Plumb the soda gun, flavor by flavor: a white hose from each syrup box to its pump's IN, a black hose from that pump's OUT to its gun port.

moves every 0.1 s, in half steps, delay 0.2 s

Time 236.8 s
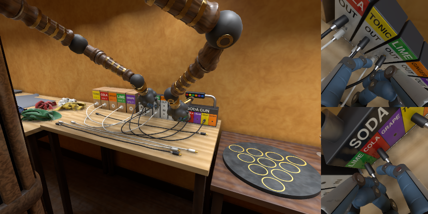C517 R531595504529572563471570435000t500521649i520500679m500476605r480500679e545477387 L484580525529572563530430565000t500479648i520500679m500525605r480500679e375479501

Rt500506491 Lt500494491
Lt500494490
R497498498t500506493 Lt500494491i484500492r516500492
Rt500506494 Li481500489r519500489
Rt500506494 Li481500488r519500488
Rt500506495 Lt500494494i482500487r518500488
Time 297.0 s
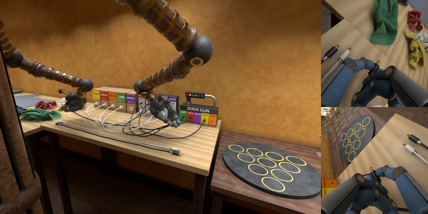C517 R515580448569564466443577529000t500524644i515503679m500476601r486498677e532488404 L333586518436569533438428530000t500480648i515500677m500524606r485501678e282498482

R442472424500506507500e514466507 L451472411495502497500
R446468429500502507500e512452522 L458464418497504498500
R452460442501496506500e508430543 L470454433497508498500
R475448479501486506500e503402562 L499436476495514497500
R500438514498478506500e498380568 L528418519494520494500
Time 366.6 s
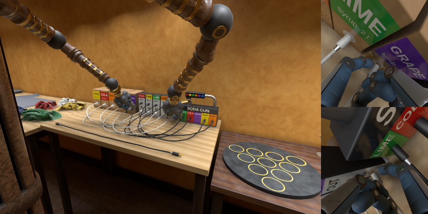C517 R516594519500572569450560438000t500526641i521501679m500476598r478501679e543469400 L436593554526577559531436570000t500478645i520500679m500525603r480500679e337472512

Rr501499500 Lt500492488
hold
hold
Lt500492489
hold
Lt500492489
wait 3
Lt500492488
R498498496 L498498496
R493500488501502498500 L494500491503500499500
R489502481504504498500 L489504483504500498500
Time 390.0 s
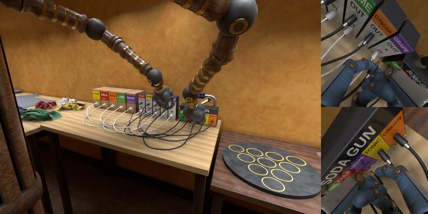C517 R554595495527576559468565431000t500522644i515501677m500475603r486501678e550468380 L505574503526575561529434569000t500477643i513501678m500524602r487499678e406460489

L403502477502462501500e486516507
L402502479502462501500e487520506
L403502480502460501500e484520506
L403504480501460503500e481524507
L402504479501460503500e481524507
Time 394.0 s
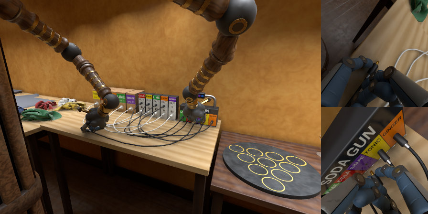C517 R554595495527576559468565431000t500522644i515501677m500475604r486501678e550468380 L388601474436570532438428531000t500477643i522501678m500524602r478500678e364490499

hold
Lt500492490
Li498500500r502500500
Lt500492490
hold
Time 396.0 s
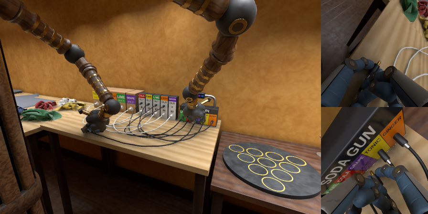C517 R554595495527576559468565431000t500522644i515501677m500475604r486501678e550468380 L388602474432562539446422531000t500477642i515500678m500525602r485500678e371493495

Lt500492491
hold
Lt500492491
hold
hold
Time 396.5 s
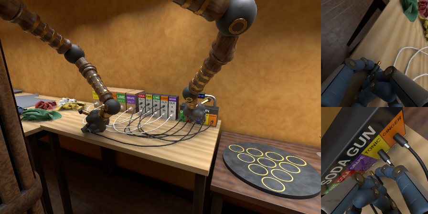C517 R554595495527576559468565431000t500522644i515501677m500475604r486501678e550468380 L388602474432563539446422531000t500477642i515500678m500524602r485500678e371493495

hold
L499492497
L502474497e510484507
L502456497
L504440501500502500500
L512426518498508496500
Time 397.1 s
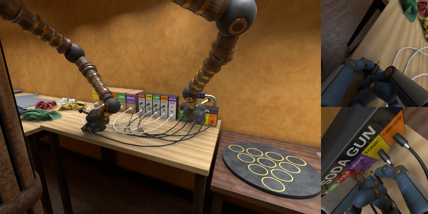C517 R554595495527576559468565431000t500522644i515501677m500475604r486501678e550468380 L389599474432563539446422531000t500477644i515500678m500525601r485500678e371490497

L522414536494514494500
L529406550494520491500e489412543
L535406559490524489500e487402542
L548410558489526488500e486404536
L561416549490528489500e495414526
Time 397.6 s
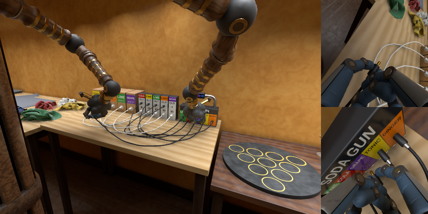C517 R554595495527576559468565431000t500522644i515501677m500476604r486501678e550468380 L395577483442569544445427542000t500477644i515499678m500524602r485499678e367470508

L579434533494536491500e526430508
L597454516498542496500
L611474499498544499500
L613490488500544500500
L614498484501544498500e580486466
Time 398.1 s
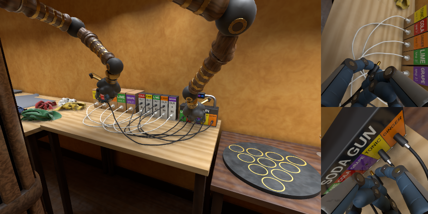C517 R554595495527576559468565431000t500522644i515501677m500475603r486501678e550468380 L418559493463576554458434563000t500477643i515499678m500524602r485499678e375453509

R496496499 L612502482501544498500e576486464
L612502482501542498500e569486464
L612502482499542497500e562490464
L612502482499544497500e552490467
L611502484499544497500e547492469
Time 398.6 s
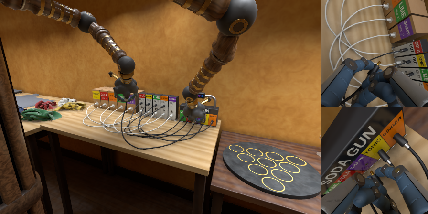C517 R554595495527576559468565431000t500522644i515501677m500475604r486501678e550468380 L451559489487575565487434574000t500477644i515499678m500524601r485499678e395449499

L612502485499544497500e545494467
L613504488499542497500e539494470
L609514502499542497500e531502475
L604526520499538497500e519512482
L589540546499528497500e513528484
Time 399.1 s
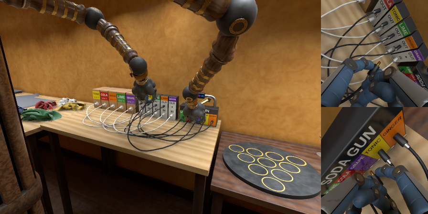C517 R554595495527576559468565431000t500522645i515501677m500475603r486500678e550468380 L484560485513575564517434574000t500477643i515500678m500524602r485499678e407447490

L575550568499516497500e508540484
L562554577498512496500e498562489
L551550576499508497500e487572491
L531538566499504497500e495556490
L519524551
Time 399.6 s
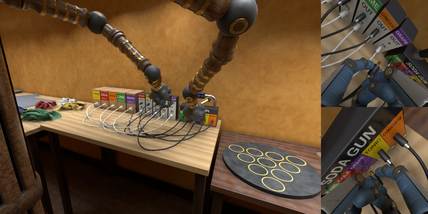C517 R554595495527576559468565431000t500522644i515501677m500475604r486501678e550468380 L507572500525576560531435569000t500477644i515500678m500524602r485499678e410459486

L515516543
L510516540
L505508525
L499500509
hold
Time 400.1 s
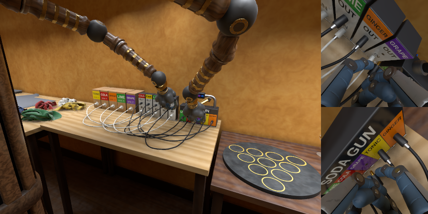C517 R554595495527576559468565431000t500522644i515501677m500475604r486501678e550468380 L513579513526576560531435569000t500477644i515499678m500524602r485499678e410465484

hold
L496498499
hold
hold
L496498499
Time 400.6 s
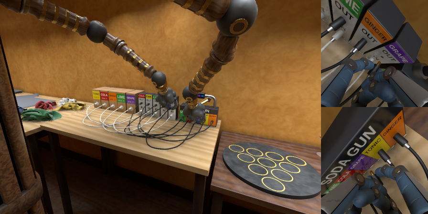C517 R554595495527576559468565431000t500522644i515501677m500475604r486501678e550468380 L513579513527576560531435569000t500477643i515499678m500524602r485499678e410465484

hold
hold
hold
hold
R501498506 L499496504500498500500
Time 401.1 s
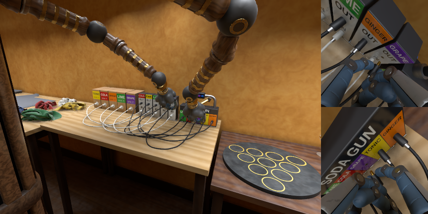C517 R554595495527576559468565431000t500522644i515501677m500476604r486501678e550468380 L513579513527576560531435569000t500477644i515499678m500525601r485499678e410465484

R504498512499498502500 L502496508497496501500
R505498515497496501500 L503496509494496501500
R506496513497496501500 L503496509496496502500
R504496512497496501500 L502496508
R505496510 L499498504
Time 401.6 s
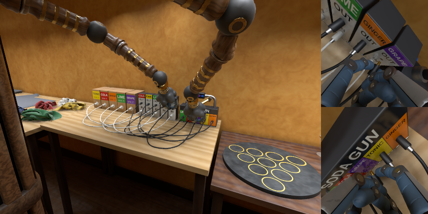C517 R556595498526577559469564430000t500522644i515501677m500475604r486501678e549466384 L514579516524577559529436571000t500477644i515499678m500524602r485499678e411465483

R503496509 L499496504
R500498507 L499496504
R501498506 L501498506
R503498507 L500498507
hold
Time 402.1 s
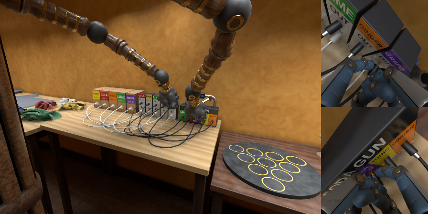C517 R557595500525577558470563429000t500522644i515502677m500476604r486501678e549464387 L515579517524577559529437572000t500477643i515499678m500524602r485498678e411466482

hold
hold
hold
R501498503500500500500
hold
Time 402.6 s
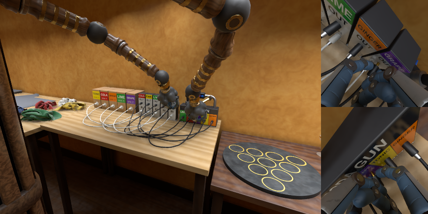C517 R557595501525577558470563429000t500522645i514503677m500475603r485503678e549464388 L515579518524578559530437572000t500477644i515498677m500524601r485498678e411466482

R498498496
R494500491
R493502493
R493502496
R497500501
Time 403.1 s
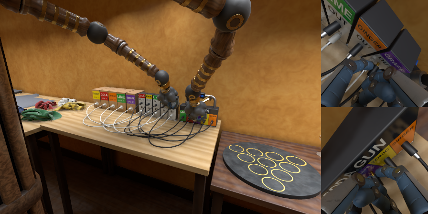C517 R557595500525577558470563429000t500522644i515501677m500475604r485501678e549464387 L515579518524578559530437572000t500477643i515498677m500524602r485497678e411466482

R501500506
R502498508
R502498508t500502501
Rt500504499
Rt500505496i482498489r519497489
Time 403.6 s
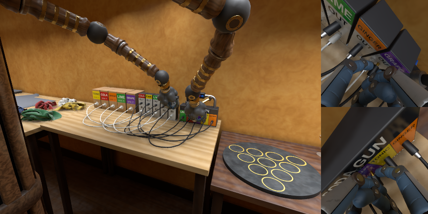C517 R557595501525578558469563429000t500522645i515502677m500475603r486502678e548464388 L515579518524577559530437572000t500477644i515498677m500524601r485497678e411466482

Rt500507489
Rt500506490
Rt500506490
hold
R498500499
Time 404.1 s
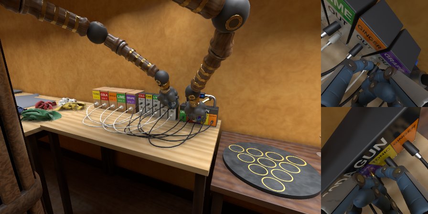C517 R557595501525578558469563429000t500522645i514502677m500476604r486502678e548464388 L515579518524577559530437572000t500477644i515498677m500524601r485497678e411466482

R496500492
R494502491
R493504496
R496502499
R498500506 L498496503
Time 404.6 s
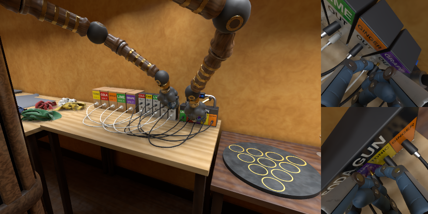C517 R556596500525577558470563429000t500522645i515499677m500475603r486499678e549465387 L515579518524578559529437572000t500477643i515498677m500524602r485497678e411466482

R500500507
R502500508
R502500508
Rt500503497
Rt500505492
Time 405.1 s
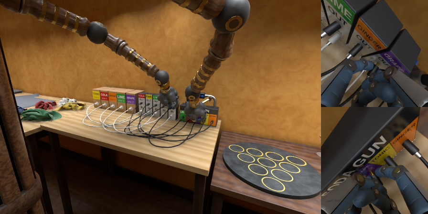C517 R556595501524578558469563429000t500522644i515501677m500475604r486500678e548464388 L515579518524577559529437572000t500477644i515498677m500525601r485497678e411466482

Rt500507488
Rt500509486
R501500506t500510483 L499496504
R503498509t500505497i482498489 L502494508
R506496513 L504494512
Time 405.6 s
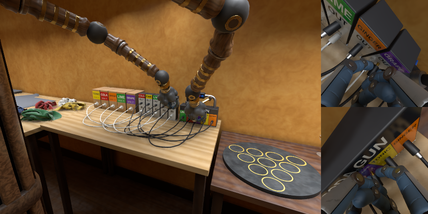C517 R557595501524578558469563429000t500522643i515502677m500475603r486501678e548464389 L515579518524577559530437572000t500477643i515498677m500524602r485497678e411466482

R507496514 L503494514
R507496514t500503495 L501494513
R506496513t500505491i482495489r519495489 L498494513
R504496512i482494489 L498494513
R503494514t500506489i482495489
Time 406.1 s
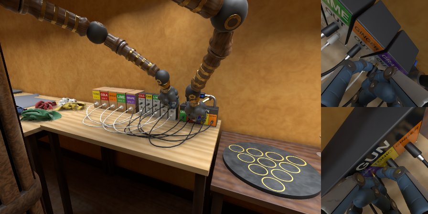C517 R557595502524578558469563428000t500522645i515505677m500476604r486504678e548464390 L516578518524578558530437572000t500477643i514495677m500524602r485495678e411466482

R506492513t500507488 L500494512
Rt500508486 L501492513501498498500
R503494509 L500496507
R502498504 L494500501e507502493
R501500503 L496502499e505500492
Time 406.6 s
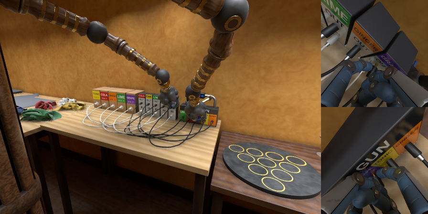C517 R557595502525577559469564429000t500523642i515505677m500475603r486505678e548465389 L516577519523578558529437572000t500476643i514493677m500524601r485494678e411466482

Rt500502501
Rt500502501m500499508
hold
Rt500505495m500499508
Rt500507488r519496489
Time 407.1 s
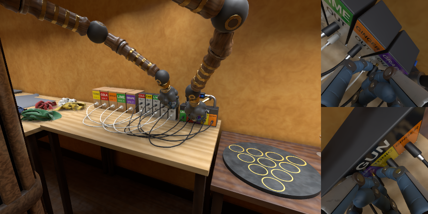C517 R557595502524578558469563429000t500521645i515504677m500475604r486503678e548464390 L516578518524578559529437572000t500477643i514496677m500524602r485496678e412466482

Rt500509486 L496496507
L496496509
Rt500503501 L498496513
Rt500503501 L501494517
Rt500506497 L501494517
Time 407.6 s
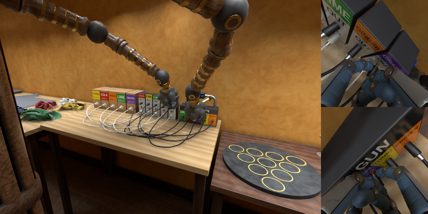C517 R557595502524578558469563429000t500522643i515504677m500475603r486503678e548464390 L516578518524578558529437572000t500477644i514496677m500524601r485496678e412466482

Rt500509487 L499494516
L497494515
Rt500507488
Rt500502497 L498492513
Rt500504492m500499508 L498494511
